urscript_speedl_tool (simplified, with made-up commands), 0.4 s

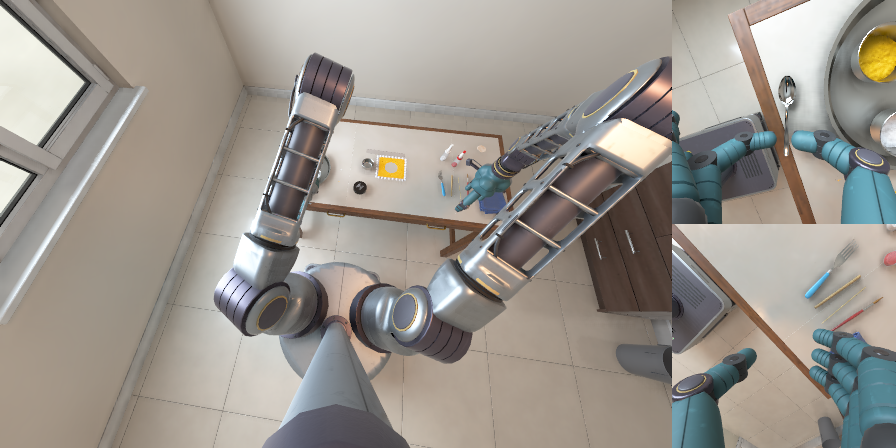R 620 943 486, 0 100 0, 74 0 67, 96, tips 0 -63 232, 37 60 234, 0 61 235, -37 60 235. L -179 1106 565, -19 98 1, 44 7 89, 22, tips 0 26 208, 37 -164 206, 0 -24 210, -37 -164 206. Camera 1870, 0 93 36, 100 0 0

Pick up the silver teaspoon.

right: speedl(in_tool([0.000, 0.000, 0.000, 0.00, 0.00, 0.00]), a=5)
right: rq_move(134)
right: set_thumb([0.000, 0.000, 0.000])
right: set_index([0.000, 0.000, 0.000])
right: set_middle([0.000, 0.000, 0.000])
right: set_ring([0.000, 0.000, 0.000])
left: speedl(in_tool([-0.002, 0.002, 0.022, 0.00, 0.00, 0.00]), a=5)
left: rq_move(227)
left: set_thumb([0.000, 0.000, 0.000])
left: set_index([0.000, 0.000, 0.000])
left: set_middle([0.000, 0.000, 0.000])
left: set_ring([0.000, 0.000, 0.000])
